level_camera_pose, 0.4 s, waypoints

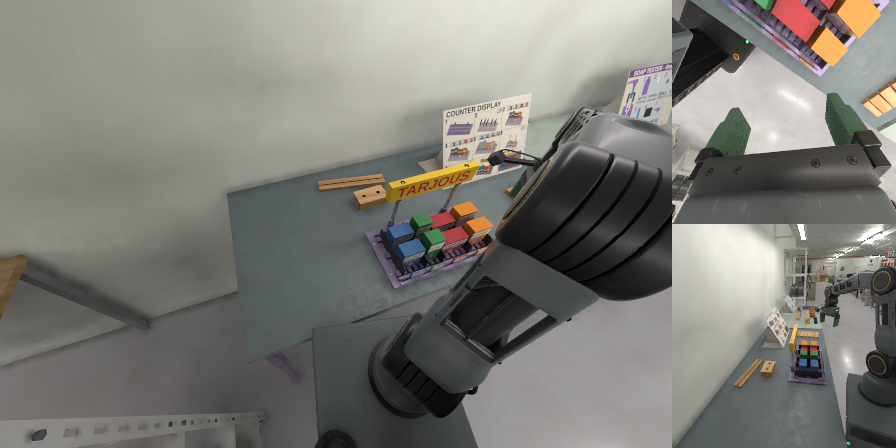R 421 415 366, -1 100 1, 43 0 90, 94. Base. Camera 709, 0 79 61, 100 0 0
R605604342499600501543500590094 B500500500

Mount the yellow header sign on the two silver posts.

done
